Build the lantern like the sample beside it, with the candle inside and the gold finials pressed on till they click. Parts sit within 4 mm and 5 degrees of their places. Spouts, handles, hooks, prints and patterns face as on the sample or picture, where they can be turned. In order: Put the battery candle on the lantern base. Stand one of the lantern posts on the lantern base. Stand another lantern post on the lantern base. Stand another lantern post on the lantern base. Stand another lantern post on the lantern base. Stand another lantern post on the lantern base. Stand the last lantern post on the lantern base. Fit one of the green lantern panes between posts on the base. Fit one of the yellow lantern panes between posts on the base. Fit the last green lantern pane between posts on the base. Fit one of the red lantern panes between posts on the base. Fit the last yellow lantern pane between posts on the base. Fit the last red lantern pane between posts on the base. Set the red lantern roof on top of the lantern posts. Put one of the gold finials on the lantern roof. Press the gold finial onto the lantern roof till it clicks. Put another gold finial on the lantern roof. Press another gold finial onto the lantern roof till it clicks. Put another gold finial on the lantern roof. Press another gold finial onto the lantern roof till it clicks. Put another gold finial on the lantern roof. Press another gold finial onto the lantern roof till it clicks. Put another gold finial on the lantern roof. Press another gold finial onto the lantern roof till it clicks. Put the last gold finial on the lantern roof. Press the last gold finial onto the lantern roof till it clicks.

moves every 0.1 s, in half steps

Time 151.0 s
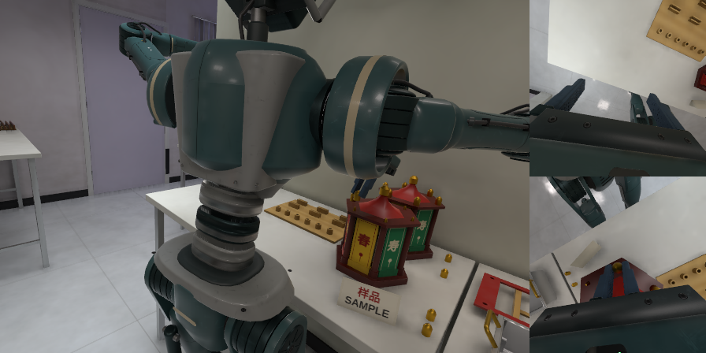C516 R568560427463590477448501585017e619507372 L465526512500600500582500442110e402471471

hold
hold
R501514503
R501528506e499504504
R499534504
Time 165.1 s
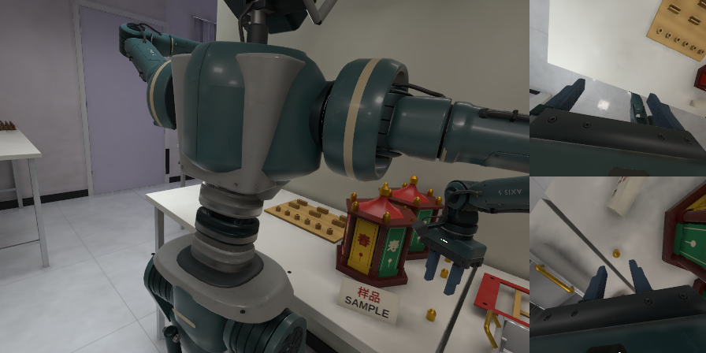C516 R607598383500600500465500594040e611510316 L465526512500600500582500442110e402472470

R505542496
R501522498
R499508502
hold
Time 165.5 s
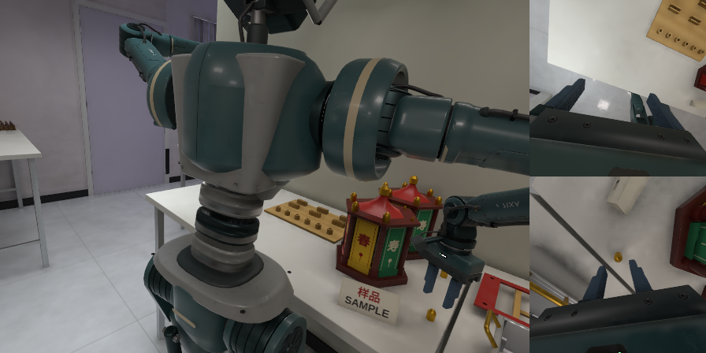C516 R608604383500600500466500594040e612511318 L465526512500600500582500442110e402472470

R500500500
hold
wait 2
R502514501
R502530501497502501500
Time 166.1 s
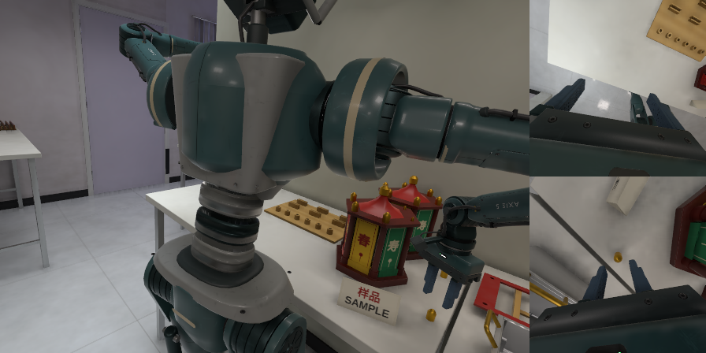C516 R608605383500600500466500594040e612511318 L465526512500600500582500442110e402472470

R500546500e517506528
R502550501500500500460e515508532
R502538501e512504525
R498524499e506506516
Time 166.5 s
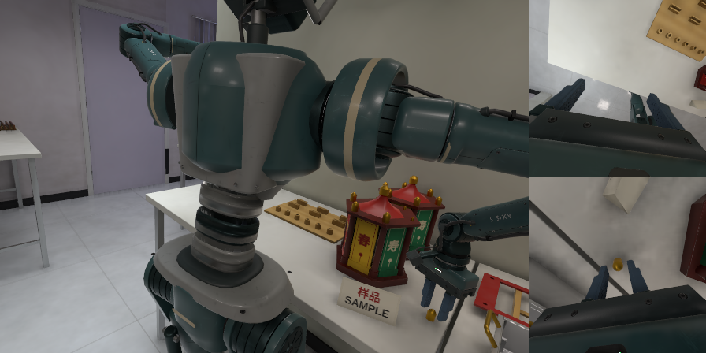C516 R608614383500600499466501594030e615513324 L465526512500600500582500442110e402472470

R502510501e501506506
hold
hold
hold
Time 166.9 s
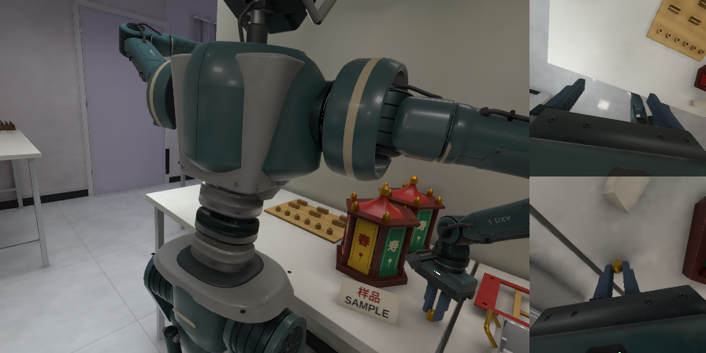C516 R608615383500600499466501594017e615514325 L465526512500600500582500442110e402471470

R500482500
R502456501
R503422514500502500500
R503400528
